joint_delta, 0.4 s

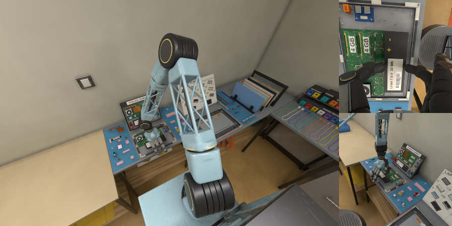R joints 14 47 26 127 -70 31 -109, 546 27 42, -1 -18 -98, -100 -3 2, 46, tips 0 -37 159, 30 108 170, 0 33 160, -30 95 176. Torso joints 562. Base. Camera 12 169 934, 62 -30 -72, -44 -90 0

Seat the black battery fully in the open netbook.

R474515488501481490537485t500505498i500500500m500492497r500500500
